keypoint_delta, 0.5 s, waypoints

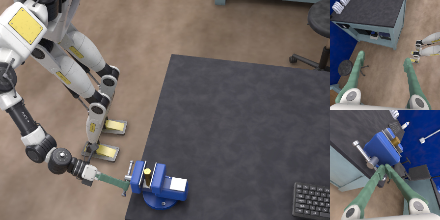R -230 1525 860, 89 42 -18, 26 -78 -56, 0. L -117 1200 2124, 26 73 -63, -94 33 0, 124. Camera 2518, -5 79 62, 100 6 0

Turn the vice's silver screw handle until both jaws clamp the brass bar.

R510561549499504500501497494 L500500499500500500500500500
